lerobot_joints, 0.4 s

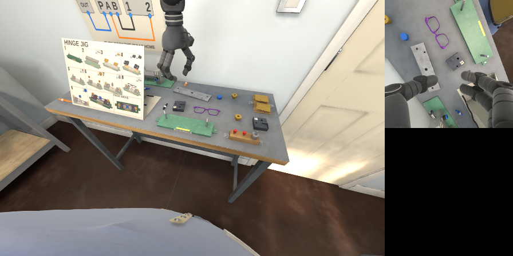R joints 143 -10 -118 93 -48 50 44, 617 291 156, 0 -1 -100, -90 43 0, 47, tips 0 -35 167, 15 34 165, -15 34 165. Torso joints 463. Base. Camera 128 29 426, 61 25 -75, 38 -93 0
{"j1.pos": 142.6, "j2.pos": -10.1, "j3.pos": -117.8, "j4.pos": 92.6, "j5.pos": -47.7, "j6.pos": 49.9, "j7.pos": 44.1, "grip.pos": 31, "thumb_x.pos": 0.0, "thumb_y.pos": -35.0, "thumb_z.pos": 167.2, "index_x.pos": 15.2, "index_y.pos": 34.4, "index_z.pos": 165.5, "middle_x.pos": -15.2, "middle_y.pos": 34.4, "middle_z.pos": 165.5, "t1.pos": 462.7, "forward.pos": 0.0, "left.pos": 0.0, "turn_left.pos": 0.0}

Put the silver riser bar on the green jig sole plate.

{"j1.pos": 141.1, "j2.pos": -11.5, "j3.pos": -125.4, "j4.pos": 88.9, "j5.pos": -42.1, "j6.pos": 50.2, "j7.pos": 28.5, "grip.pos": 37, "thumb_x.pos": 0.0, "thumb_y.pos": -40.4, "thumb_z.pos": 166.1, "index_x.pos": 15.2, "index_y.pos": 38.7, "index_z.pos": 166.8, "middle_x.pos": -15.2, "middle_y.pos": 38.7, "middle_z.pos": 166.8, "t1.pos": 461.5, "forward.pos": -0.2, "left.pos": 0.1, "turn_left.pos": 0.0}
